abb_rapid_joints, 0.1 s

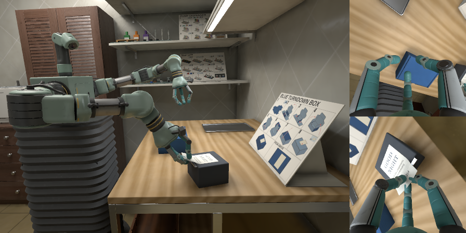R joints 91 66 -96 100 -120 61 7, 599 -377 938, 56 15 -81, -78 -22 -58, 7, tips 0 -12 147, 10 5 148, -10 6 147. L joints 102 30 -85 77 -122 110 -16, 619 158 1061, 22 -11 -97, 85 -47 24, 40, tips 0 28 146, 24 -14 146, -24 -14 146. Torso joints 327. Base. Camera 579 -1037 1218, -1 98 -20, 100 1 -4
T_ROB_R: MoveAbsJ [91.5,66.4,-95.5,99.9,-120.2,60.9,6.7], vmax, fine, tool0;
T_ROB_R: g_MoveTo 7.2;
T_ROB_R: Set_thumb [0.0,-11.9,147.3];
T_ROB_R: Set_index [9.9,5.5,147.7];
T_ROB_R: Set_middle [-10.0,5.9,147.0];
T_ROB_L: MoveAbsJ [102.2,29.6,-84.6,77.4,-122.4,109.5,-15.5], vmax, fine, tool0;
T_ROB_L: g_MoveTo 39.8;
T_ROB_L: Set_thumb [0.0,28.4,146.2];
T_ROB_L: Set_index [23.9,-13.7,146.2];
T_ROB_L: Set_middle [-24.0,-14.1,146.3];
Set_torso [327.1];
Set_base [0.0,0.0,0.0];

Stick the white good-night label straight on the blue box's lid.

T_ROB_R: g_MoveTo 0.0;
T_ROB_R: Set_thumb [0.0,-2.8,143.3];
T_ROB_R: Set_index [-0.1,0.1,142.2];
T_ROB_R: Set_middle [-4.0,2.5,142.5];
T_ROB_L: g_MoveTo 40.1;
T_ROB_L: Set_thumb [0.0,28.7,146.3];
T_ROB_L: Set_index [24.2,-13.8,146.3];
T_ROB_L: Set_middle [-24.2,-14.4,146.4];
Set_base [0.0,0.1,0.0];
